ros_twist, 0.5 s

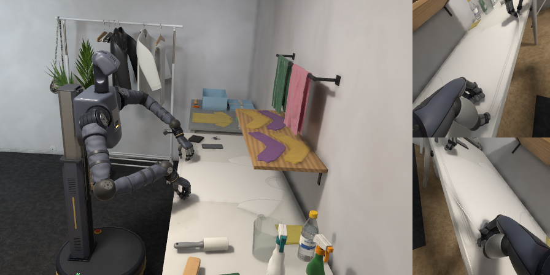R 479 -195 120, 1 0 -100, 77 64 1, 0, tips 16 51 120, 21 59 125, 4 48 121, -12 52 122, -28 53 109. L 471 265 132, 0 0 -100, -77 64 0, 34, tips 15 -23 125, 21 -71 125, 4 -71 125, -12 -71 122, -28 -74 109. Base. Camera 554 -1776 1042, 2 94 -35, 100 0 6

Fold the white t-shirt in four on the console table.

right_twist: {linear: {x: 0.000, y: 0.000, z: 0.000}, angular: {x: 0.00, y: 0.00, z: 0.00}}
right_gripper: {position: 0.000}
right_thumb: {thumb_x: 0.000, thumb_y: 0.000, thumb_z: 0.000}
right_index: {index_x: 0.000, index_y: 0.000, index_z: 0.000}
right_middle: {middle_x: 0.000, middle_y: 0.000, middle_z: 0.000}
right_ring: {ring_x: 0.000, ring_y: 0.000, ring_z: 0.000}
right_little: {little_x: 0.000, little_y: 0.000, little_z: 0.000}
left_twist: {linear: {x: -0.002, y: 0.003, z: -0.004}, angular: {x: 0.00, y: 0.00, z: 0.00}}
left_gripper: {position: 0.050}
left_thumb: {thumb_x: 0.000, thumb_y: 0.018, thumb_z: 0.000}
left_index: {index_x: 0.000, index_y: -0.018, index_z: 0.000}
left_middle: {middle_x: 0.000, middle_y: -0.018, middle_z: 0.000}
left_ring: {ring_x: 0.000, ring_y: -0.017, ring_z: 0.000}
left_little: {little_x: 0.000, little_y: -0.018, little_z: 0.000}
cmd_vel: {linear: {x: 0.000, y: 0.000}, angular: {z: 0.000}}
